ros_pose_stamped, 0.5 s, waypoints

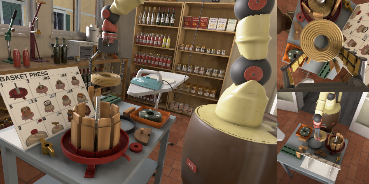R 477 -383 263, 0 -2 -100, 96 -30 1, 121. Base. Camera 644 467 460, -36 -89 -29, -93 34 11
pose: {position: {x: 0.4774, y: -0.3829, z: 0.2625}, orientation: {x: 0.805, y: 0.593, z: -0.004, w: 0.007}}
gripper: {position: 0.1213}
base: {forward: 0.0000, left: 0.0000, turn_left: 0.000}

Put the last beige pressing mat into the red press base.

pose: {position: {x: 0.5122, y: -0.2084, z: 0.2746}, orientation: {x: 0.935, y: 0.356, z: -0.001, w: 0.001}}
gripper: {position: 0.1121}
base: {forward: 0.0000, left: -0.0001, turn_left: 0.000}
